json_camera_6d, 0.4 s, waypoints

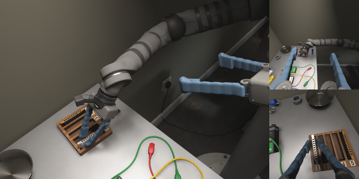R -162 165 868, -42 82 39, -65 -57 50, 24. L 152 -37 548, -64 -18 75, 73 -42 53, 124. Camera 805, -1 -66 -75
{"right": {"position": [-0.162, 0.165, 0.868], "rotation": [-0.633, 0.037, -0.773, -0.648, -0.571, 0.504], "gripper": 0.024}, "left": {"position": [0.152, -0.037, 0.548], "rotation": [-0.220, -0.890, -0.400, 0.735, -0.421, 0.532], "gripper": 0.124}}

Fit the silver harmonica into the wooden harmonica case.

{"right": {"position": [-0.155, 0.163, 0.872], "rotation": [-0.628, 0.029, -0.777, -0.649, -0.571, 0.503], "gripper": 0.024}, "left": {"position": [0.152, -0.037, 0.548], "rotation": [-0.221, -0.890, -0.399, 0.734, -0.421, 0.533], "gripper": 0.124}}
